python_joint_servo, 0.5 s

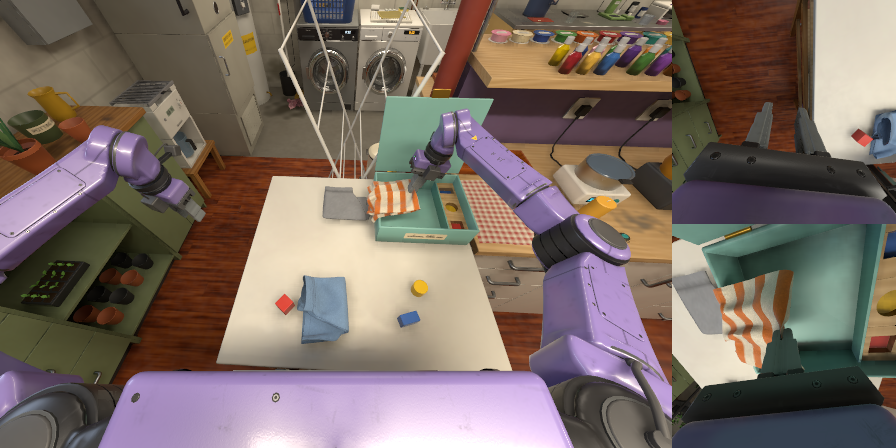R joints 77 39 108 68 52 108 -5, 623 -244 137, 2 20 -98, -5 -98 -20, 2. L joints 88 79 99 110 56 107 -22, 480 373 192, 13 -4 -99, -31 -95 0, 33. Torso joints 806. Base. Head 0 55. Camera 122 0 651, 57 0 -82, 0 -100 0
right.servo_j([1.349, 0.688, 1.882, 1.187, 0.915, 1.891, -0.082])
right.gripper.move(0.002)
left.servo_j([1.530, 1.387, 1.720, 1.924, 0.969, 1.876, -0.380])
left.gripper.move(0.033)
torso.move(0.806)
base.move(0.000, 0.000, 0.000)
head.move(-0.001, 0.959)

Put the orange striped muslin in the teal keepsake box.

right.servo_j([1.233, 0.747, 1.936, 1.145, 1.003, 1.766, -0.152])
right.gripper.move(0.000)
head.move(0.001, 0.959)
